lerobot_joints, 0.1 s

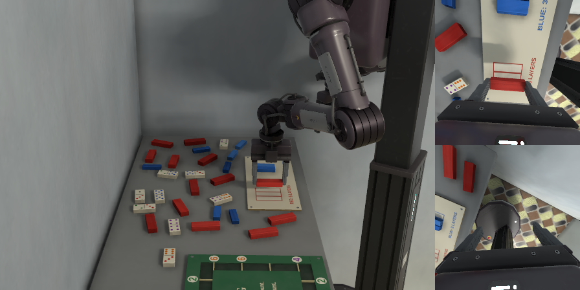R joints -58 -8 9 134 -14 -75 32, 165 -243 106, 0 0 -100, -49 -87 0, 110. L joints -34 16 -34 116 35 -77 121, 211 119 53, 0 0 -100, -87 -49 0, 74. Torso joints 859. Base. Camera -407 1426 813, 47 -78 -41, -85 -52 0
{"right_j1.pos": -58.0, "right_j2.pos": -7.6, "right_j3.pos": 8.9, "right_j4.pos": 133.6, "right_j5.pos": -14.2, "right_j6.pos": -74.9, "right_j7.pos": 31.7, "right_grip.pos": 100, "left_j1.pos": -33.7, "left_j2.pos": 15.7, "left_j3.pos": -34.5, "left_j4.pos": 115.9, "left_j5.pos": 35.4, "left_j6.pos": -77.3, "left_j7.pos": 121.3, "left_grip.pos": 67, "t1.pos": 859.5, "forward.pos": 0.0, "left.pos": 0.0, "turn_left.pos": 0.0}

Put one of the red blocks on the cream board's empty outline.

{"right_j1.pos": -58.0, "right_j2.pos": -7.6, "right_j3.pos": 9.0, "right_j4.pos": 133.6, "right_j5.pos": -14.2, "right_j6.pos": -74.9, "right_j7.pos": 31.7, "right_grip.pos": 100, "left_j1.pos": -33.5, "left_j2.pos": 15.4, "left_j3.pos": -34.3, "left_j4.pos": 115.5, "left_j5.pos": 35.3, "left_j6.pos": -77.3, "left_j7.pos": 121.2, "left_grip.pos": 58, "t1.pos": 859.5, "forward.pos": -0.1, "left.pos": 0.1, "turn_left.pos": 0.0}
